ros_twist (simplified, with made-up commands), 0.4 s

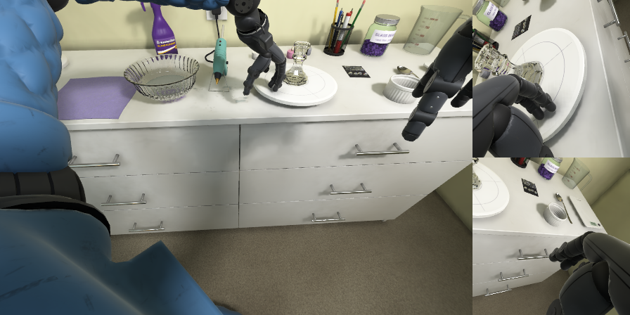R 551 17 163, 0 0 -100, 100 0 0, 96, tips 17 -13 122, 29 106 124, 6 107 125, -18 107 121. L 628 331 52, -8 19 -98, -96 25 12, 75, tips 17 -1 123, 28 -91 125, 6 -93 125, -13 -41 66. Camera 218 54 313, 50 45 -74, 67 -75 0

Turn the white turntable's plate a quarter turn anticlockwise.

right_twist: {linear: {x: 0.001, y: 0.000, z: 0.000}, angular: {x: 0.00, y: 0.00, z: 0.00}}
right_gripper: {position: 0.096}
right_thumb: {thumb_x: 0.000, thumb_y: 0.000, thumb_z: 0.000}
right_index: {index_x: 0.000, index_y: 0.000, index_z: 0.000}
right_middle: {middle_x: 0.000, middle_y: 0.000, middle_z: 0.000}
right_ring: {ring_x: 0.000, ring_y: 0.000, ring_z: 0.000}
left_twist: {linear: {x: 0.043, y: -0.135, z: 0.001}, angular: {x: 0.00, y: 0.00, z: 0.00}}
left_gripper: {position: 0.076}
left_thumb: {thumb_x: 0.000, thumb_y: 0.000, thumb_z: 0.000}
left_index: {index_x: 0.000, index_y: -0.003, index_z: 0.000}
left_middle: {middle_x: 0.000, middle_y: 0.000, middle_z: 0.000}
left_ring: {ring_x: 0.000, ring_y: 0.000, ring_z: 0.000}
